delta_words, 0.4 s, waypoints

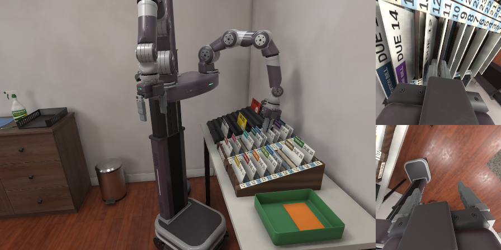R -146 277 833, 0 100 0, -64 0 -77, 94. L 419 520 1189, -18 98 -2, -98 -18 -6, 11. Base. Camera 671, -2 37 93, 100 5 0

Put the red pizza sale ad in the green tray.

R right 0 tipaway 0 L right 3 up 15 away 1 tipaway 0 B500500500
